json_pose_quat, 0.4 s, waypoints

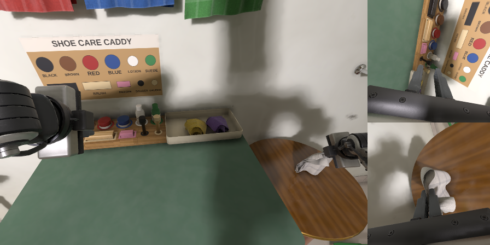R 489 -633 765, 50 -36 -78, -82 9 -57, 4. L 464 140 1027, 76 -3 -64, 64 -3 77, 24. Base. Head -10 37. Camera 126 -15 1265, 79 -14 -60, -17 -98 0
{"right": {"position": [0.489, -0.633, 0.765], "rotation": [0.087, -0.594, 0.734, -0.316], "gripper": 0.004}, "left": {"position": [0.464, 0.140, 1.027], "rotation": [0.304, 0.655, 0.627, 0.293], "gripper": 0.024}, "base": [0.000, 0.000, 0.000], "head": [-0.174, 0.646]}

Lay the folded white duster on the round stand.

{"right": {"position": [0.401, -0.629, 0.728], "rotation": [0.120, -0.577, 0.730, -0.346]}}
